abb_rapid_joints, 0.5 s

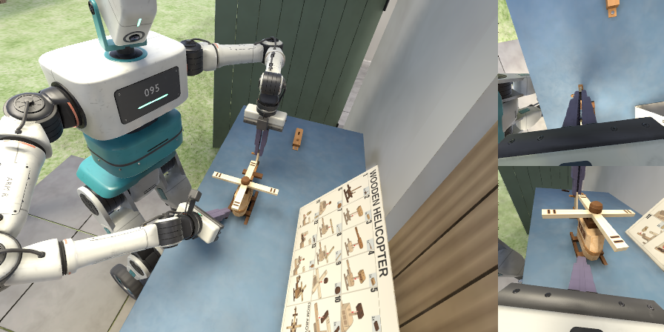R joints 72 47 -101 110 -68 25 -52, 399 14 24, 4 82 -57, 100 -4 1, 0. L joints 89 63 -84 126 93 -94 -9, 362 248 108, 0 -1 -100, 95 31 0, 5. Torso joints 337. Base. Camera 691 -408 733, -35 63 -69, 82 57 11
T_ROB_R: MoveAbsJ [72.3,46.6,-100.9,109.8,-68.1,24.6,-51.8], vmax, fine, tool0;
T_ROB_R: g_MoveTo 0.0;
T_ROB_L: MoveAbsJ [89.3,63.0,-84.1,125.9,93.1,-93.9,-8.6], vmax, fine, tool0;
T_ROB_L: g_MoveTo 4.7;
Set_torso [337.0];
Set_base [0.0,0.0,0.0];

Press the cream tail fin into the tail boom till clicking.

T_ROB_R: MoveAbsJ [72.5,46.1,-101.8,109.3,-68.8,24.9,-51.0], vmax, fine, tool0;
T_ROB_R: g_MoveTo 0.3;
T_ROB_L: MoveAbsJ [88.4,63.8,-84.4,126.1,92.3,-92.8,-9.2], vmax, fine, tool0;
T_ROB_L: g_MoveTo 0.0;
